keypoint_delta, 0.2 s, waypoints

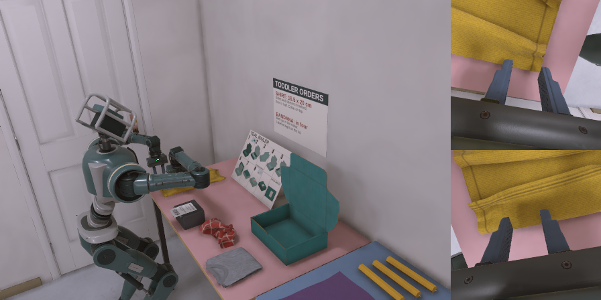R -339 985 1831, -13 95 29, 90 -1 43, 37. L -452 995 1923, 8 99 -14, -89 0 -45, 34. Base. Camera 1055, -3 41 91, 100 8 0

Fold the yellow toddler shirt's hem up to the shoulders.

R452513476500500498500500498 L503503502500499497501499497 B500500500
